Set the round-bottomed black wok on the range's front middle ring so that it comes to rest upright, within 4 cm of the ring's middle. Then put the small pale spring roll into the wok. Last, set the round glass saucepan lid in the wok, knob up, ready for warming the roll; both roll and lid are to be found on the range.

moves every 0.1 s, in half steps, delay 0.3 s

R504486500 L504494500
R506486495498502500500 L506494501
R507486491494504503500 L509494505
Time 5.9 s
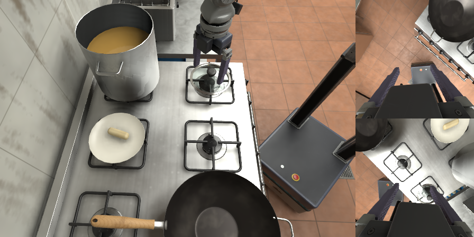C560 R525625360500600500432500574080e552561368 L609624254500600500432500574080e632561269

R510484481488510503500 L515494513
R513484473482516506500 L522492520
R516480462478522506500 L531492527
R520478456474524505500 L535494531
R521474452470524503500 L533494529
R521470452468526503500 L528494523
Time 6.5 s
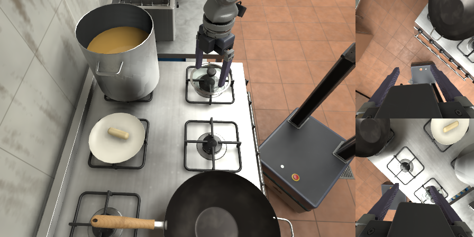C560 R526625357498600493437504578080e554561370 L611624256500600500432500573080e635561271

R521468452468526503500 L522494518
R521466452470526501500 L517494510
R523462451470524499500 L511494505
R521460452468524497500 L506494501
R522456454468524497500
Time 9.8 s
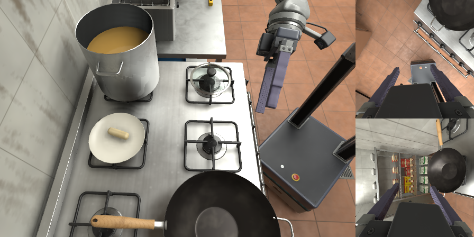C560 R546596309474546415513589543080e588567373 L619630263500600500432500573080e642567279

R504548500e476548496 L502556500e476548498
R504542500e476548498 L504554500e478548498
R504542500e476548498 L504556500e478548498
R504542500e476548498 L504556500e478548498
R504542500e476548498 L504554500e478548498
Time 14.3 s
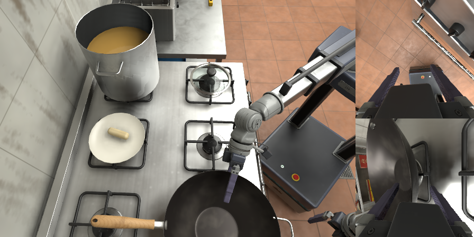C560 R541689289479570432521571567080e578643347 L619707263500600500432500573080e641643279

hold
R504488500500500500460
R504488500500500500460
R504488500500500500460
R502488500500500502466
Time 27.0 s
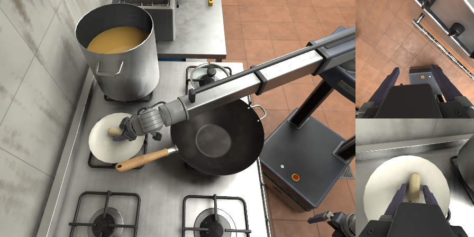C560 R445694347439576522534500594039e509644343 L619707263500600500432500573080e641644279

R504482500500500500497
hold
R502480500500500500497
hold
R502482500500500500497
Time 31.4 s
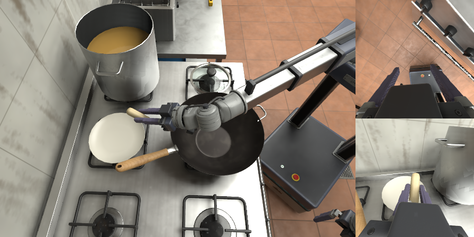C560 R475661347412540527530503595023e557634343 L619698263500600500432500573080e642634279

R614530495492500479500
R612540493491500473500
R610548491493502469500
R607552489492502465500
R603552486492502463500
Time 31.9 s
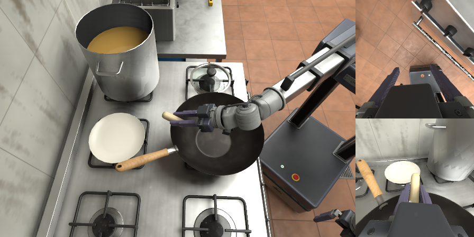C560 R504668346417551524531505595023e581634345 L619698263500600500432500573080e642634279

R597552484490502461500
R581548484490502461500
R561540486490502465500
R541532490491502469500
R525522493491500473500
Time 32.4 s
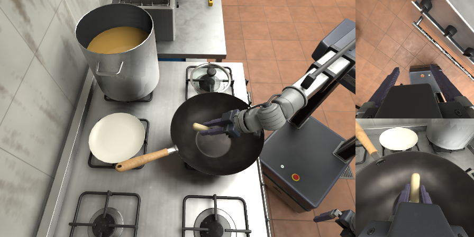C560 R527681343435573521533502594023e590634345 L619698263500600500432500573080e642634279

R512514497494500478500
R506508499494500482500
R502502500495500488500
R502496500497500492520
hold
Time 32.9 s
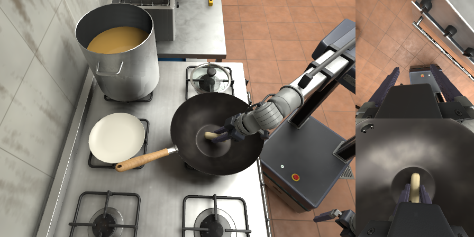C560 R536691341457589516534500594024e585634346 L619698263500600500432500573080e642634279

R502490500
hold
hold
hold
hold
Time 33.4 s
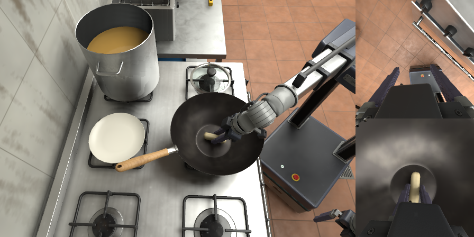C560 R536693341461591514534500594033e584634346 L619698263500600500432500573080e642634279

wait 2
R500486502500500504506
R496480502503500508500
R487470507508500517500
R475460514514502523524
R459452528521502526500
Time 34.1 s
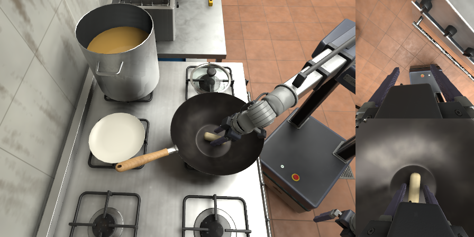C560 R536692341460590514534500594044e584634347 L619698263500600500432500573080e642634279

R442446540525504526500
R431440557531508525500
R432438567532510523500
R457434571532512521500
R491430573532512521500
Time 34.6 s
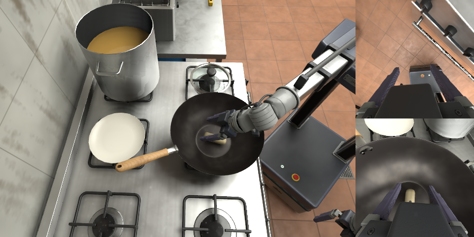C560 R526684348444578528536492593070e584634345 L619698263500600500432500573080e642634279

R531428573528512521500
R560430575524512522500
R570438581518514520500
R565448590514514517500
R550462600507514513500
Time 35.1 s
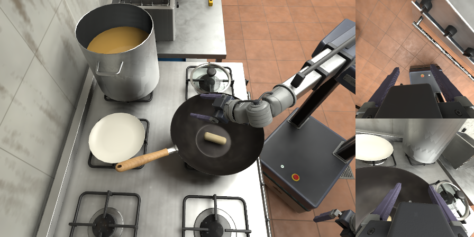C560 R523669368435554554550476583070e587634348 L619698263500600500432500573080e642634279

R537476609499514510500
R529496612489516507500
R525512606480516504500
R523524594472516501500
R520530578470516501500
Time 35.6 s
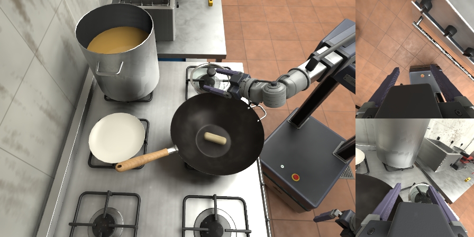C560 R534664393437545563562479576070e598634366 L619698263500600500432500573080e642634279

R518528563470516499500
R515522549476512498500
R511514533482508500500
R508504521488506499500
R505498510
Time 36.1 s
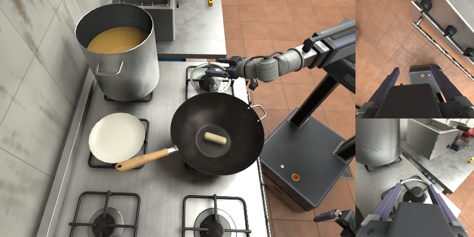C560 R539673412445559559571497570070e599634384 L619698263500600500432500573080e642634279

hold
hold
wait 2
R502494500498500498500
R500502502495500494500
R496514502489500491500
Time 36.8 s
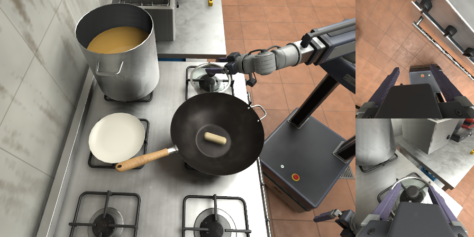C560 R539675415447563557573500568070e599634388 L619698263500600500432500573080e642634279

R494522503485500487500
R496526502482500484500
R498524502482500484500
R498518502484500485500
R500512502487500489500
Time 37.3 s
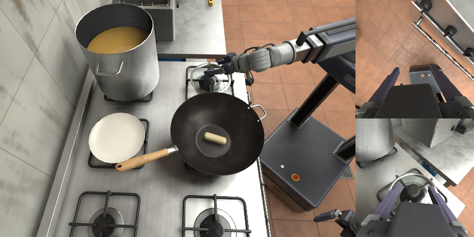C560 R538680415452571552573500568070e596634390 L619698263500600500432500573080e642634279

R502504500491500493500
R502498500495500494500
hold
hold
hold
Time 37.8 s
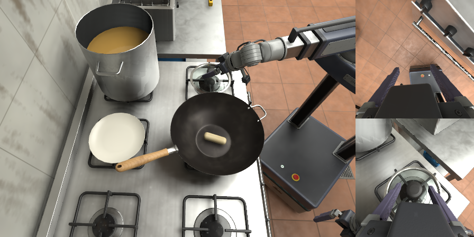C560 R537686416460581543573500568070e590634395 L619698263500600500432500573080e642634279

R504488500498500500460
R504490500498500500460
R504488500500500500460
R502488500
R502488500500500500460
R502488500500500500460
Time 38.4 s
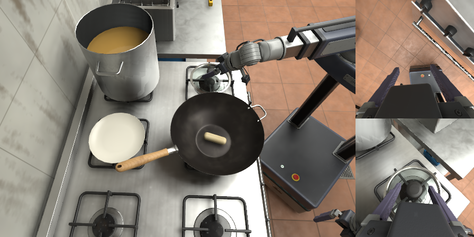C560 R537687416460581543573500568070e589634395 L619698263500600500432500573080e642634279

R502488500500500500460
R504488500500500500460
hold
hold
hold
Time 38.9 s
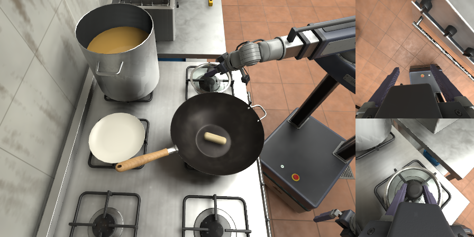C560 R537686416460581543573500568040e589634395 L619698263500600500432500573080e642634279

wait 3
R502480500e478492500 L502486500e480492500
R502466500e478478500 L502472500e480478500
R502450500e478462500 L502454500e480462500
R504436500e482454498 L504440500e482454500
R504424500e485450495 L504430500e482450500
R504426500e485452495 L504432500e482452500
R504428500e482452498 L502432500e480452500
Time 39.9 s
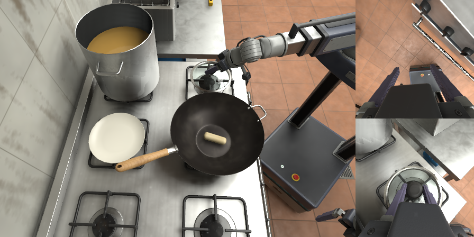C560 R537681416460581543573500568040e589631395 L619692263500600500432500573080e641631279

R502432500e480452500 L502434500e480452500
R502432500e478452500 L502434500e480452500
R504432500e478452500 L504434500e480452500
R504436500e478452500 L504436500e480452500
R504444500e474452505 L504446500e480452500
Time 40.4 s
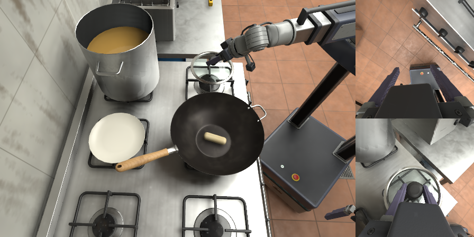C560 R537668416459580544573500568040e590618394 L619680263500600500432500573080e642618279

R504460500e472468505 L504462498e480468498
hold
hold
L502496500
hold
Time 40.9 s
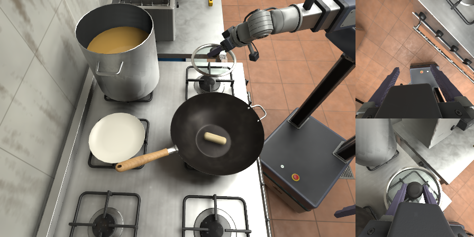C560 R537658416460581543573500568040e590606395 L619669263500600500432500573080e642606278

hold
R503486488
R501488474
R501488450
R501488430
R501486409
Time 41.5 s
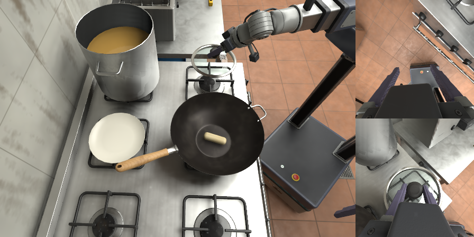C560 R537658414460581543573500568040e590606393 L619670263500600500432500573080e642606278

R500488396
R499488392
R499488390
R499488390
R499488390498500500500
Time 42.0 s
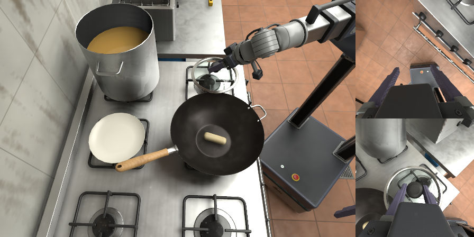C560 R536658392460581543573500568040e587606375 L619670263500600500432500573080e642606278

R499488390
R501488391
R500488396
R500488400
R501488411
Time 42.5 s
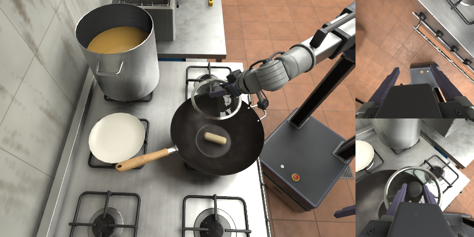C560 R536658367460581543573500568040e585606356 L619670263500600500432500573080e642606279

R501488428
R501488450
R503488470
R505488485
hold
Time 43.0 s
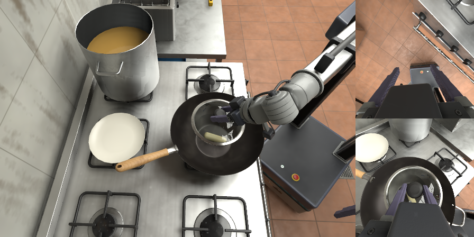C560 R535658344460581543573500568040e582606333 L619670263500600500432500573080e642606279

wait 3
R502490498 L504498500
R504502498e478516496 L504510500e480516498
R504520500e478532498 L502526500e480532498
R504538500e476544502 L502544500e478544498
R502548500e472548503 L502554500e478548500
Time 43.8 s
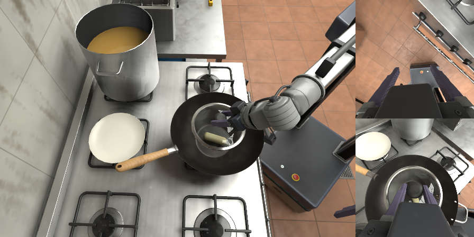C560 R535659342460581543573500568040e582606331 L619670263500600500432500573080e642606279

R502548500e474548503 L504556500e480548500
R504544500e478548500 L504554500e480548500
R504542500e480548498 L504554500e480548498
R504536500e481548496 L502548500e480548498
R504524500e483542494 L502536500e480542498
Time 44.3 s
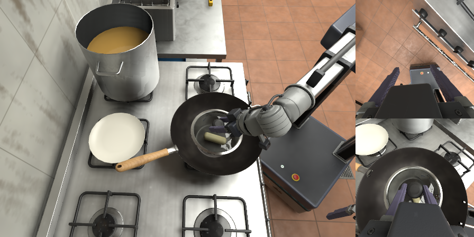C560 R535671342461582542573500568040e581619332 L619681263500600500432500573080e642619279

hold
hold
hold
hold
hold
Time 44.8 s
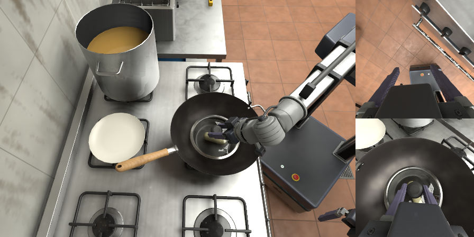C560 R535679342460581543573500568040e582627331 L619690263500600500432500573080e642627279

R502490500500500500518
hold
hold
hold
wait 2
R504488500500500502512
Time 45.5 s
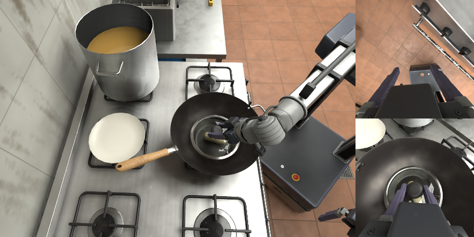C560 R535679342460581543573500568047e582627331 L619690263500600500432500573080e642627279

R504482498502500504500
R502476500507500507500
R497464506511500513500
R488454519516500521500
R477442536519498526500
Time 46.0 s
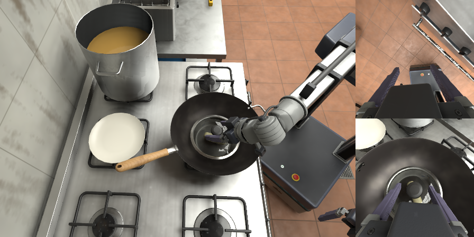C560 R535679342459580543573501568070e582627331 L619690263500600500432500573080e642627279

R471434553519496530500
R476428565519496532500
R498428560517496530500
R544444536512498523500
R583462506507498513500
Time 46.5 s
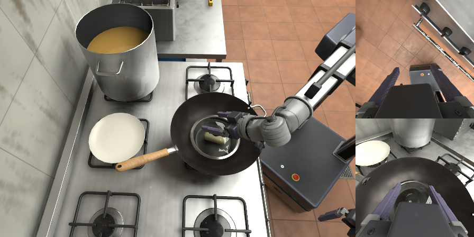C560 R530668350444563553571505570070e587627335 L619690263500600500432500573080e641627279

R605480484504500504500
R608492471502502496500
R605500466501504492500
R603504464499504492500
R603504464499504490500
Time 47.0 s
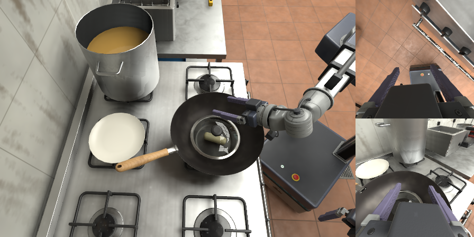C560 R545660354435551556569509571070e607627336 L619690263500600500432500573080e641627279

R597504466501504490500
R584502474501504490500
R565500482501504492500
R547498489501504494500
R531496493
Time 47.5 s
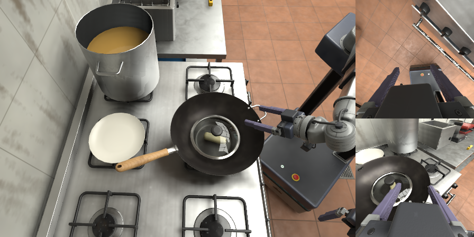C560 R569662346441555559572503570070e624627330 L619690263500600500432500573080e641627279

hold
hold
hold
hold
hold
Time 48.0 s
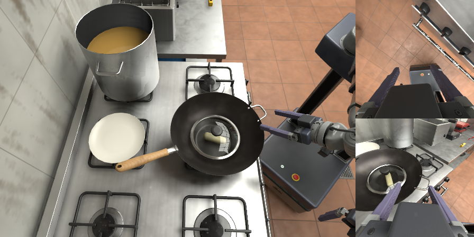C560 R577663344444557560573501568070e628627328 L619690263500600500432500573080e641627279

hold
hold
hold
hold
hold
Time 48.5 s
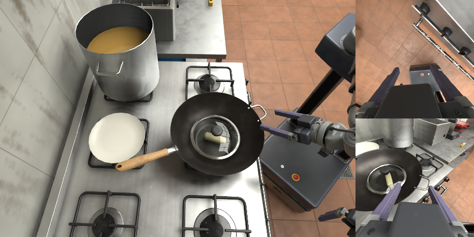C560 R577663344444557560573500568070e628627328 L619690263500600500432500573080e641627279

hold
hold
hold
hold
hold
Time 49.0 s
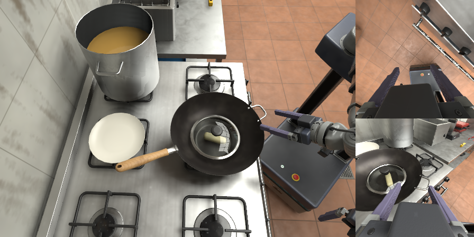C560 R577663344444557560573500568070e628627328 L619690263500600500432500573080e641627279

done
